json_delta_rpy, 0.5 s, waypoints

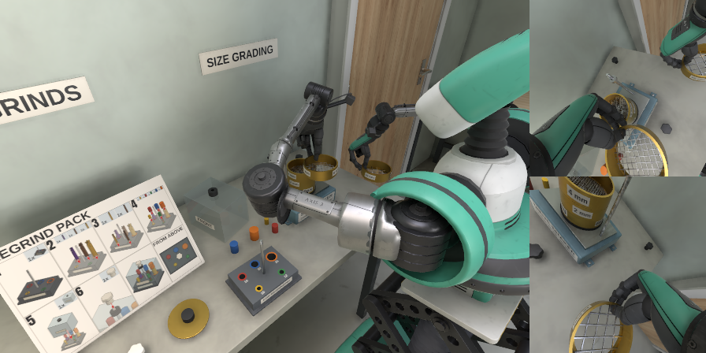R 440 -226 105, -28 -8 -96, 91 28 -29, 0, tips 14 40 124, 24 52 125, 7 55 125, -10 43 56, -22 42 51. L 473 8 232, -29 15 -94, -85 42 33, 0, tips 15 -38 124, 25 -51 125, 6 -53 125, -10 -43 56, -22 -42 51. Base. Camera -70 622 712, 66 -49 -56, -63 -78 -5

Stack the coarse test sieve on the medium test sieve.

{"right": {"position": {"x": -0.1, "y": 0.4, "z": 0.8}, "rotation": {"roll": 0.0, "pitch": 0.1, "yaw": 0.0}, "thumb": {"thumb_x": 2.4, "thumb_y": 15.7, "thumb_z": -5.9}, "index": {"index_x": -2.2, "index_y": -7.7, "index_z": -2.6}, "middle": {"middle_x": -1.0, "middle_y": -7.6, "middle_z": -3.2}, "ring": {"ring_x": -0.1, "ring_y": 0.3, "ring_z": -0.2}, "little": {"little_x": 0.4, "little_y": 0.0, "little_z": 0.0}}, "left": {"position": {"x": 86.7, "y": -27.5, "z": -13.8}, "rotation": {"roll": -0.3, "pitch": 0.0, "yaw": 0.0}, "thumb": {"thumb_x": 2.5, "thumb_y": -16.0, "thumb_z": -6.0}, "index": {"index_x": -4.0, "index_y": 9.0, "index_z": -4.0}, "middle": {"middle_x": -0.3, "middle_y": 6.4, "middle_z": -3.1}, "ring": {"ring_x": -0.2, "ring_y": 0.6, "ring_z": 0.1}, "little": {"little_x": 0.4, "little_y": 0.0, "little_z": 0.1}}}
